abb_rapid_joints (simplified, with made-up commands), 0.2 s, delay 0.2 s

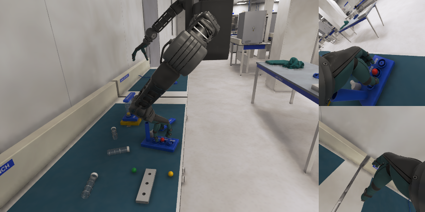R joints -16 131 -11 116 83 -17 50, 505 -427 327, 0 0 -100, 100 0 0, 96, tips 15 -12 123, 21 106 124, 4 106 125, -13 107 122. L joints 52 78 -100 112 104 -60 -117, 230 328 55, 0 0 -100, 72 69 0, 50, tips 15 -14 125, 24 -78 125, 7 -79 126, -10 -40 62. Torso joints 575. Base. Camera 98 1121 555, 16 -91 -38, -99 -15 -5
T_ROB_R: MoveAbsJ [-16.4,131.2,-11.2,116.2,82.8,-16.6,49.8], v10, fine, tool0;
T_ROB_R: g_MoveTo 96.0;
T_ROB_R: Set_thumb [14.9,-12.0,123.1];
T_ROB_R: Set_index [21.1,105.6,124.2];
T_ROB_R: Set_middle [3.9,106.3,125.3];
T_ROB_R: Set_ring [-12.6,106.7,121.6];
T_ROB_L: MoveAbsJ [52.1,77.8,-100.3,111.8,103.5,-60.0,-116.5], v10, fine, tool0;
T_ROB_L: g_MoveTo 49.7;
T_ROB_L: Set_thumb [15.0,-14.2,124.7];
T_ROB_L: Set_index [24.0,-78.3,125.3];
T_ROB_L: Set_middle [6.8,-79.4,125.7];
T_ROB_L: Set_ring [-10.0,-40.4,62.2];
Set_torso [574.7];
Set_base [0.0,0.0,0.0];

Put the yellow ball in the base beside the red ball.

T_ROB_R: MoveAbsJ [-16.4,131.2,-11.2,116.3,82.7,-16.6,49.9], v10, fine, tool0;
T_ROB_L: MoveAbsJ [51.6,87.5,-98.7,112.9,107.7,-62.2,-123.3], v300, fine, tool0;
T_ROB_L: g_MoveTo 51.2;
T_ROB_L: Set_thumb [15.1,-13.7,124.7];
T_ROB_L: Set_index [23.9,-79.5,125.2];
T_ROB_L: Set_middle [6.7,-80.6,125.6];
T_ROB_L: Set_ring [-10.0,-40.1,66.0];
Set_base [0.0,-0.2,0.0];
